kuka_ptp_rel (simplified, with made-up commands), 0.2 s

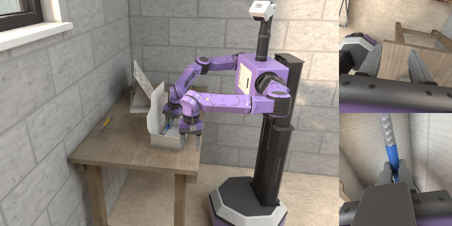R joints 94 -12 72 52 -60 -91 22, 569 101 71, 19 -7 -98, 91 -35 21, 15. L joints 117 73 63 88 -47 -109 -55, 504 469 163, -1 -1 -100, 97 -23 -1, 52. Torso joints 718. Base. Camera 671 1479 801, -7 -90 -43, -100 7 0

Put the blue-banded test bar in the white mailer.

R: PTP_REL {A1 -2.99, A2 -0.87, A3 -1.21, A4 -2.74, A5 -2.25, A6 2.60, A7 -1.99}
R: GRIP(0.0)
L: PTP_REL {A1 0.09, A2 0.21, A3 0.01, A4 0.31, A5 -0.09, A6 -0.04, A7 0.14}
